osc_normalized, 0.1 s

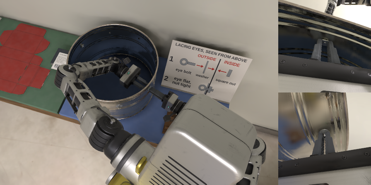R 360 258 206, -6 100 1, 1 -1 100, 6. L 357 292 204, 6 -100 -1, -100 -6 5, 16. Base. Camera -7 46 1117, 32 25 -91, 64 -77 1

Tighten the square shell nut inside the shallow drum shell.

[0.000, 0.000, 0.000, 0.000, 0.000, 0.000, 0.99, 0.000, 0.000, 0.000, 0.000, 0.000, 0.000, 0.46, 0.000, 0.000, 0.000]
